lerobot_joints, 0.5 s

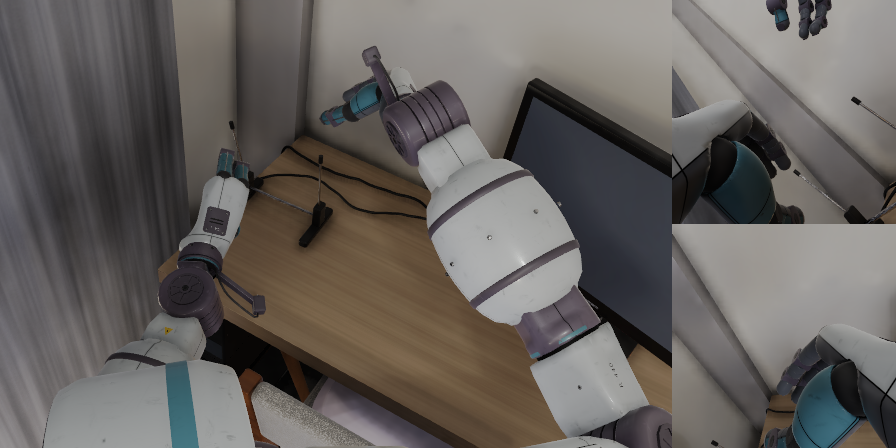R joints 32 61 3 112 44 -57 91, 747 -494 317, 58 52 -63, 64 -77 -4, 42, tips 21 27 153, 30 89 155, 6 89 154. L joints 34 -25 -28 79 -101 -13 70, 780 -319 144, 88 -13 -46, -40 31 -86, 46, tips 22 -25 153, 30 -91 155, 6 -91 154. Torso joints 476. Camera -83 -207 944, 67 -24 -71, -25 -96 9
{"right_j1.pos": 31.8, "right_j2.pos": 61.1, "right_j3.pos": 3.3, "right_j4.pos": 112.2, "right_j5.pos": 44.0, "right_j6.pos": -57.3, "right_j7.pos": 91.1, "right_grip.pos": 35, "right_thumb_x.pos": 21.5, "right_thumb_y.pos": 26.8, "right_thumb_z.pos": 153.4, "right_index_x.pos": 29.7, "right_index_y.pos": 89.4, "right_index_z.pos": 155.0, "right_middle_x.pos": 5.9, "right_middle_y.pos": 89.5, "right_middle_z.pos": 154.3, "left_j1.pos": 33.8, "left_j2.pos": -24.6, "left_j3.pos": -27.9, "left_j4.pos": 79.4, "left_j5.pos": -101.5, "left_j6.pos": -13.1, "left_j7.pos": 70.3, "left_grip.pos": 38, "left_thumb_x.pos": 21.5, "left_thumb_y.pos": -25.2, "left_thumb_z.pos": 153.3, "left_index_x.pos": 29.7, "left_index_y.pos": -91.1, "left_index_z.pos": 154.6, "left_middle_x.pos": 6.0, "left_middle_y.pos": -91.3, "left_middle_z.pos": 154.4, "t1.pos": 475.8}

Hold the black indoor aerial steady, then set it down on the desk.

{"right_j1.pos": 38.3, "right_j2.pos": 61.0, "right_j3.pos": -3.1, "right_j4.pos": 109.2, "right_j5.pos": 45.3, "right_j6.pos": -58.6, "right_j7.pos": 86.7, "right_grip.pos": 36, "right_thumb_x.pos": 21.7, "right_thumb_y.pos": 26.9, "right_thumb_z.pos": 153.5, "right_index_x.pos": 29.7, "right_index_y.pos": 89.3, "right_index_z.pos": 155.0, "right_middle_x.pos": 5.9, "right_middle_y.pos": 89.9, "right_middle_z.pos": 154.3, "left_j1.pos": 37.7, "left_j2.pos": -24.1, "left_j3.pos": -31.1, "left_j4.pos": 80.0, "left_j5.pos": -67.4, "left_j6.pos": -19.1, "left_j7.pos": 35.6, "left_grip.pos": 38, "left_thumb_x.pos": 21.6, "left_thumb_y.pos": -25.0, "left_thumb_z.pos": 153.3, "left_index_x.pos": 29.7, "left_index_y.pos": -91.2, "left_index_z.pos": 153.9, "left_middle_x.pos": 6.0, "left_middle_y.pos": -90.7, "left_middle_z.pos": 154.4, "t1.pos": 475.8}
